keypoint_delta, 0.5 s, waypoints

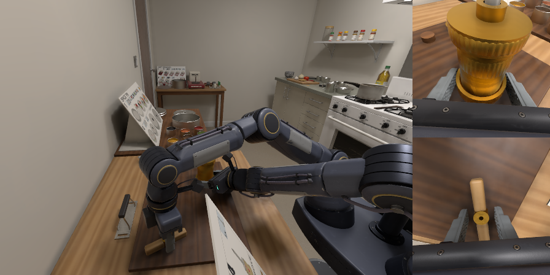R -91 453 340, 0 100 0, 50 0 -86, 40. L 10 455 598, -69 43 59, 65 0 76, 73. Base. Camera 1323, 1 43 90, 100 -2 0

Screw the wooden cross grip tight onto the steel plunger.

R501502500504500492494500509 L500500500493500492506500507 B500500500
